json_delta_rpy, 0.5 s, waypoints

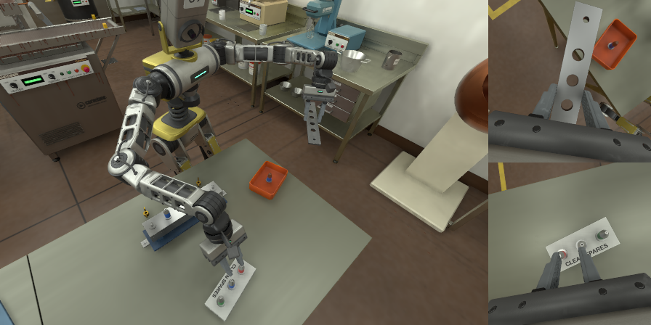R 583 -496 94, 41 -13 -90, -30 -95 0, 30. L 575 98 224, 12 -29 -95, -93 -38 0, 43. Base. Camera 692 -684 741, -32 61 -73, 86 50 4

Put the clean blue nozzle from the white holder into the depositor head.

{"right": {"position": {"x": 4.7, "y": -24.0, "z": -1.8}, "rotation": {"roll": -0.1, "pitch": -0.2, "yaw": -1.7}}, "left": {"position": {"x": -0.2, "y": 0.1, "z": 0.8}, "grip": 0.31}, "base": {"forward": -0.1, "left": 0.0, "turn_left": 0.0}}
